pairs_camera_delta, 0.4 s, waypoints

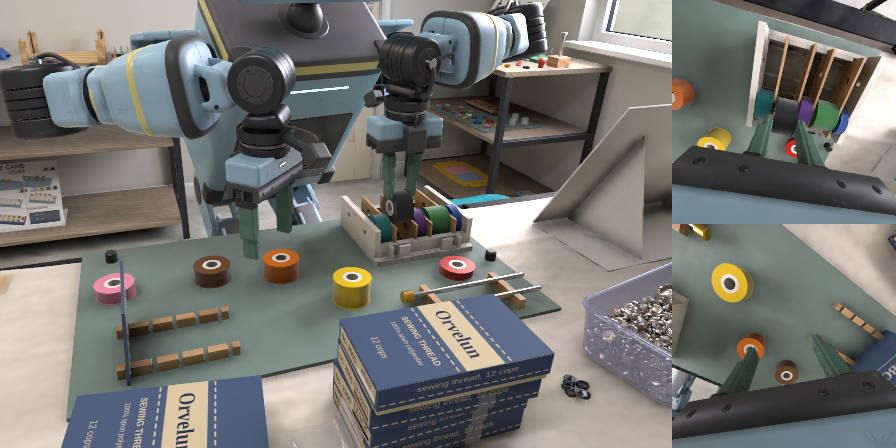R -91 16 734, -2 90 44, -42 39 -82, 74. L 106 -58 902, -2 90 44, 94 -13 33, 31. Base. Camera 454, 2 -90 -44

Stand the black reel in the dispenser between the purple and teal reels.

L: position x=+0 y=+27 z=+14 rotation rx=-0.1 ry=+0.0 rz=+0.0 grip=+15 | base forward=+0 left=+0 turn_left=+0.0
